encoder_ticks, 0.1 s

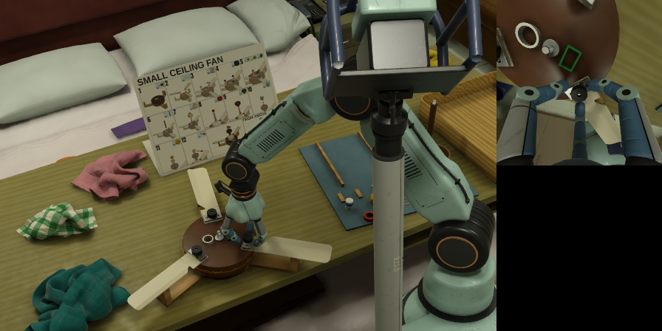R joints -42 27 106 -9 41 148, 343 322 91, 1 -1 -100, -16 -99 1, 37, tips 0 -27 146, 23 11 146, -22 15 146. Torso joints 266. Base. Camera -707 728 1290, 70 -28 -65, -42 -91 -6
1569,2359,3254,1940,2513,3734,37,0,-27,146,23,11,146,-22,15,146,266,0,0,2048

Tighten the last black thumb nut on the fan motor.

1568,2353,3253,1941,2520,3733,37,0,-26,146,23,12,146,-23,14,146,266,0,0,2048
